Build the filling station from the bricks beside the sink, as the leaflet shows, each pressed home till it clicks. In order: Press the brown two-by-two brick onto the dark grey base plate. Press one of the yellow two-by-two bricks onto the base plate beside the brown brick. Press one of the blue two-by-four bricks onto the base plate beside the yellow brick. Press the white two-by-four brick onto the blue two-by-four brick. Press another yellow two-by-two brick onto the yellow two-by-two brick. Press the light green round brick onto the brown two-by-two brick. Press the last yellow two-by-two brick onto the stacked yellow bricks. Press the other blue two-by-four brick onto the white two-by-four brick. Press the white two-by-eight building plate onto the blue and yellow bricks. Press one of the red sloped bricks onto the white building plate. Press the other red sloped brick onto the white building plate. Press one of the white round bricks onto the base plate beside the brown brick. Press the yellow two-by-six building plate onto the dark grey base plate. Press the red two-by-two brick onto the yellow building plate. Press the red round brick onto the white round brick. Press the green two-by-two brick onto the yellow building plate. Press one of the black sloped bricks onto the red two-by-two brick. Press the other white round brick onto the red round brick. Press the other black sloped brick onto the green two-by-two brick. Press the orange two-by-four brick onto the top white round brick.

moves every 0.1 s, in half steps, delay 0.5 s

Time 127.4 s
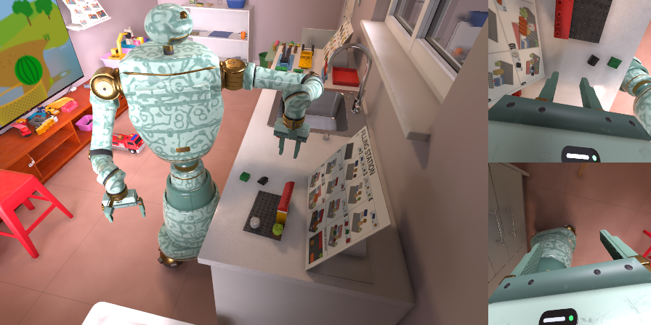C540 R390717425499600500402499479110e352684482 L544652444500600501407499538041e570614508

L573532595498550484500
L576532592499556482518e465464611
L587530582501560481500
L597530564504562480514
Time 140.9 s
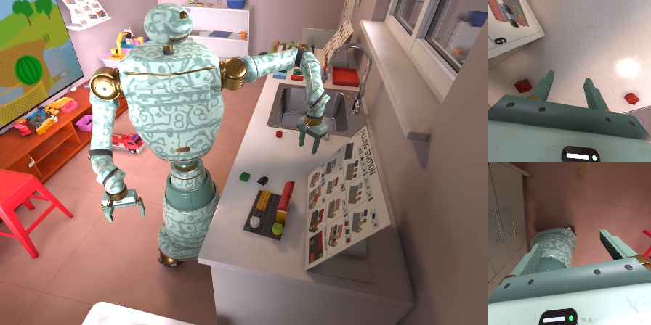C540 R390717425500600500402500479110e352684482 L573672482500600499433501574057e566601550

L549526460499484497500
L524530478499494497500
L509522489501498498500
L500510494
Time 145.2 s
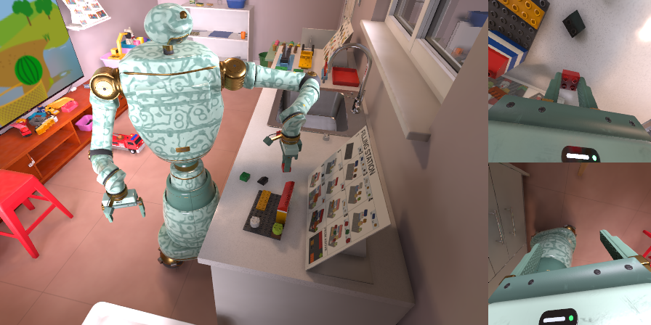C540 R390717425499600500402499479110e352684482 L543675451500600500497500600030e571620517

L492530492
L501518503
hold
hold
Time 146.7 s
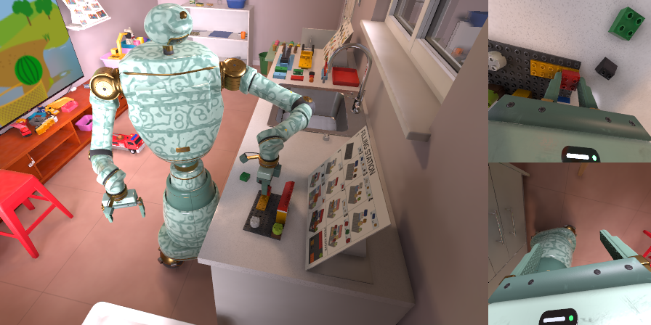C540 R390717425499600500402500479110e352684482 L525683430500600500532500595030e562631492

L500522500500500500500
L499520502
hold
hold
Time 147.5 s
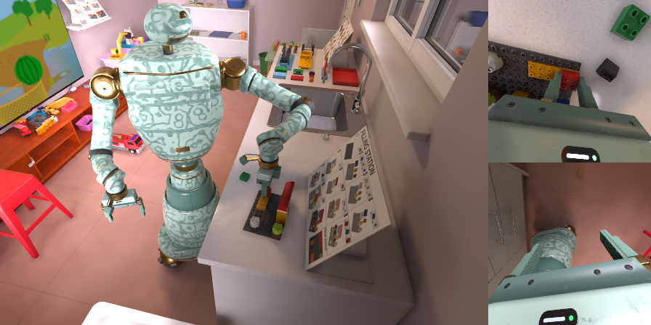C540 R390717425500600500402500479110e352684482 L525685431500600499532501595030e562632492

hold
hold
hold
L499474502
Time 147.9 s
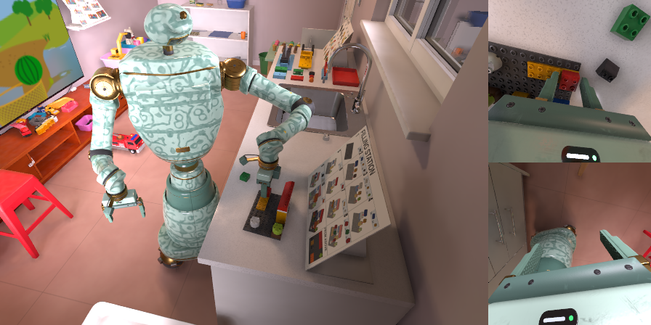C540 R390717425499600500402499479110e352684482 L525685431500600500532500595041e562632492

L502444505
L515420517
L531412535500498500500
L552434556499492502500
L571464575498486506504
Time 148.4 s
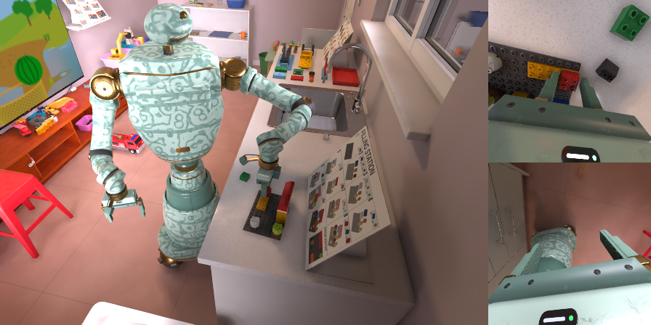C540 R390717425499600500402499479110e352684482 L525685431500600500532500595041e562631492

L580490583497482507500
L580506585499478508503
L579510587499474508500
L580510585498472510503
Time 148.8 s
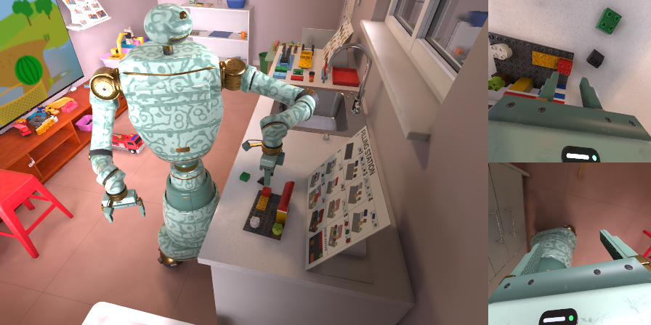C540 R390717425499600500402500479110e352684482 L528670434500600500531500595041e565624496

L581512586498470510500
L577512586497470512503
L566512592497470512500e467454597
L554512600498470510503
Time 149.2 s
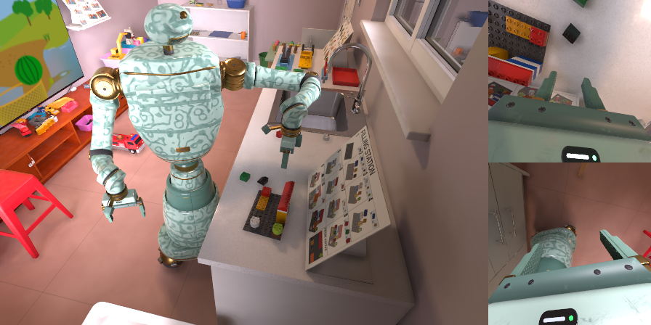C540 R390717425500600500402500479110e352684482 L545666451496600497518504598048e571616521

L525510608499470513500
L496510613501470513500
L469508611501472513500
L449506607502472512500e424472583
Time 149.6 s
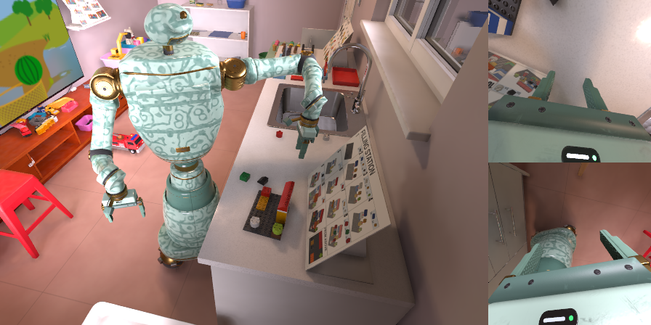C540 R390717425500600500402500479110e352684482 L562668470489599493496507600054e568604545

L441506601502474512500e420480579
L440508598502478512500e414482571
L444512594502482512500
L448514583502486510500e427476539
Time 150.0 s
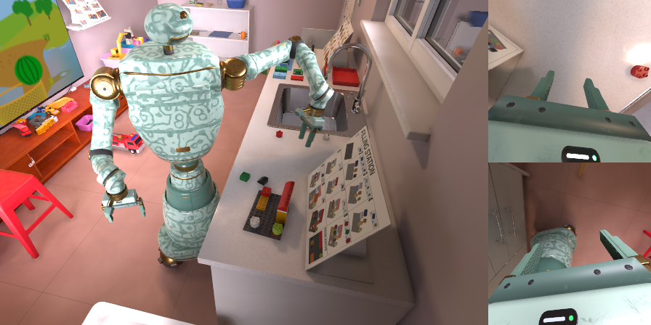C540 R390717425499600500402500479110e352684482 L568671493482598488473506596057e557594565

L463518558502492505500e462450504
L479522535501496503500e496444479
L490516518e506468481
L498506506
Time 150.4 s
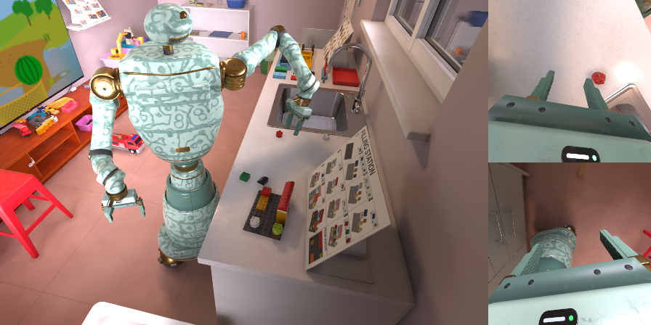C540 R390717425499600500402500479110e352684482 L556673516477596484453503588057e539589583

hold
L500500500
hold
hold
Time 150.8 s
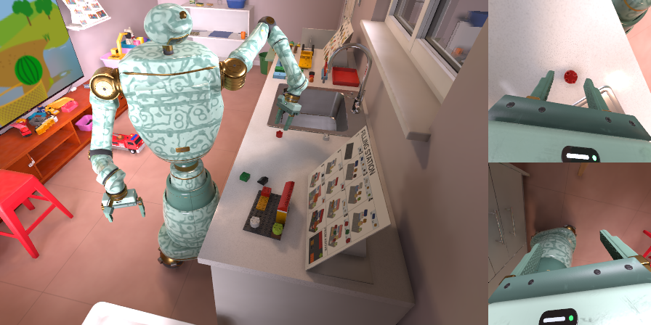C540 R390717425499600500402500479110e352684482 L548677529474595483447501585057e530581586

L500520500500498500490
L500540500
L500542500
L500534500
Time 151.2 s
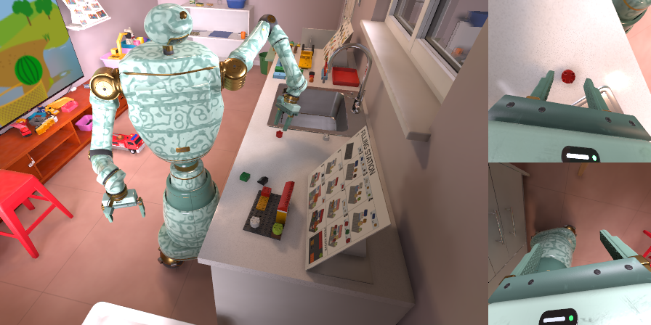C540 R390717425499600500402500479110e352684482 L548678530474595483447501585057e530579585

L500520500
L500506500
hold
L500500500
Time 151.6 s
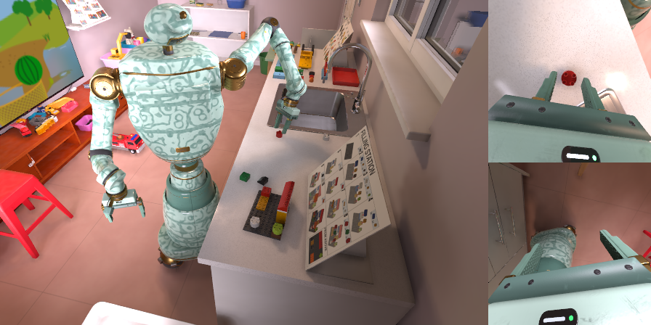C540 R390717425499600500402499479110e352684482 L548683530474595483446500584047e533582585

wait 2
L499498502500500500460
L499498502500500500460
L500500500500500500460
hold
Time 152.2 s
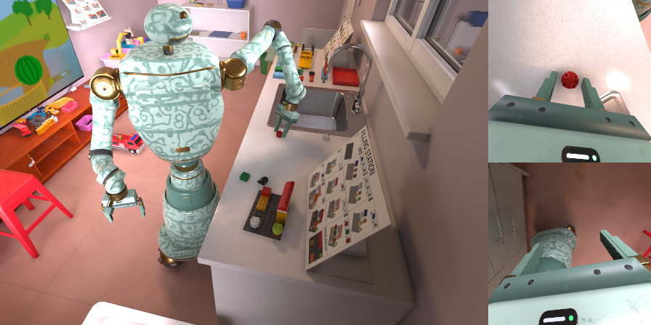C540 R390717425499600500402499479110e352684482 L548687530474595483446500584047e536585584

L500496500
L498474495
L494452482
L486444451501506498500
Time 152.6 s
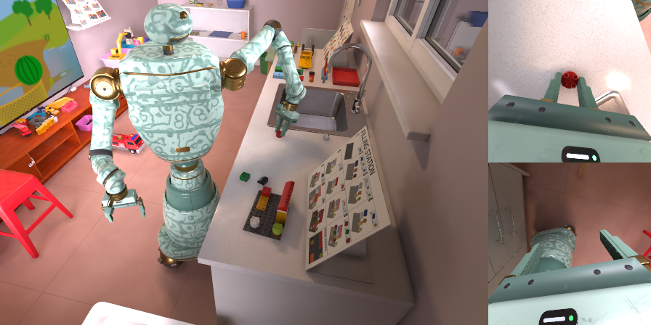C540 R390717425499600500402499479110e352684482 L548687530474595483446500584030e536585584

L478448417501512498500e532480464
L475466394500516500500e563498448
L471486386500520500500e584516433
L468494383500522500500e592532419
L469496381498522499500
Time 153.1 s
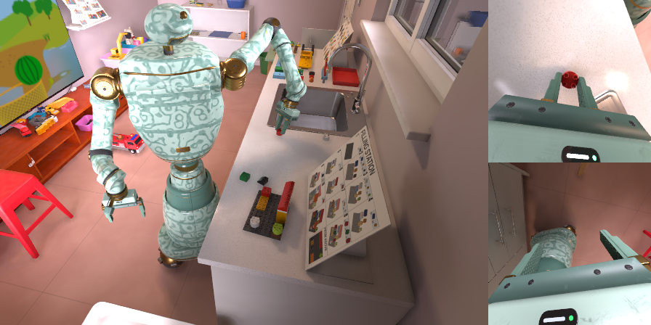C540 R390717425499600500402499479110e352684482 L548682528474595483446501584030e534581584

L469496381499522497500
L469496381499524497500
L469498381498526499500
L468498383498526499500
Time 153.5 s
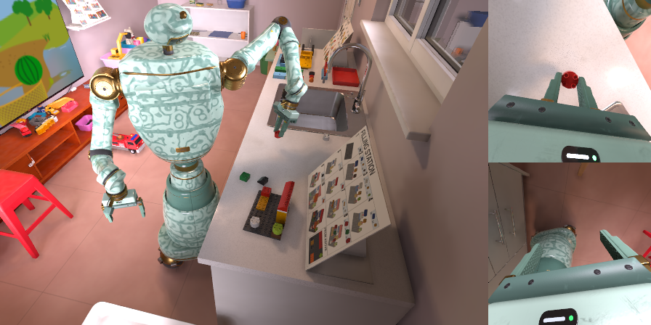C540 R390717425499600500402499479110e352684482 L542674507474596488456500590030e546580572

L470496384498526499500
L469494381498526499500e509628369
L469496381498526499500
L469496381498526499500
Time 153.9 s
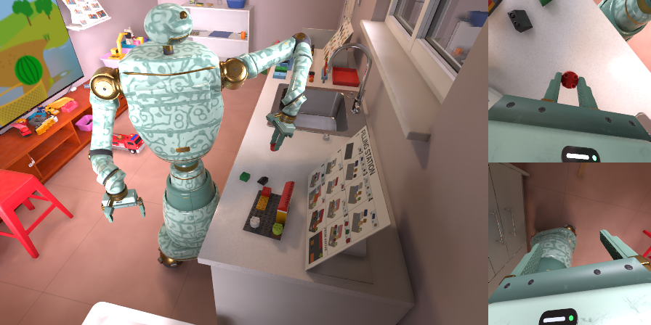C540 R390717425499600500402499479110e352684482 L536673482473596493473499596030e564592551

L468496383498526499500
L468496383498526499500
L470496384498524499500
L470496384498522499500
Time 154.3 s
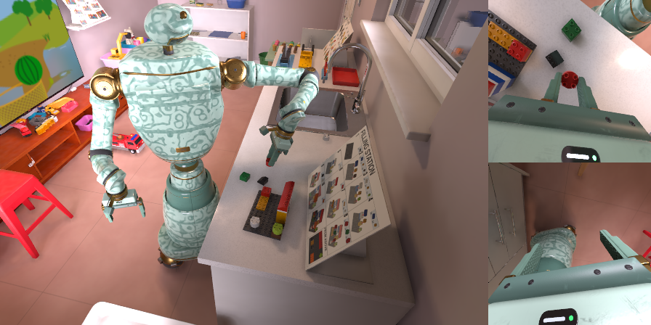C540 R390717425499600500402499479110e352684482 L529673456471596498493500600030e571620525

L471496386498520499500
L473500392498516499500
L477512408497514501500
L483524430496510500500
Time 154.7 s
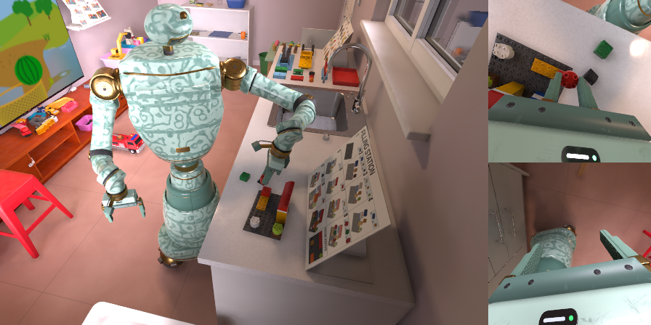C540 R390717425499600500402499479110e352684482 L522672430470595504513500599030e563633495

L492530462496506498500
L498528488
L503518499
hold
